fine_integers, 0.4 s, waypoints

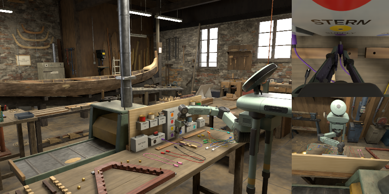R 765 68 57, 25 0 -97, -1 -100 0, 13. Base. Camera -392 1554 698, 71 -68 -16, -70 -72 -2
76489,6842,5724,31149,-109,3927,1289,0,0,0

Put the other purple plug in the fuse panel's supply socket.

78333,6736,5675,31140,302,4131,774,-2,1,0
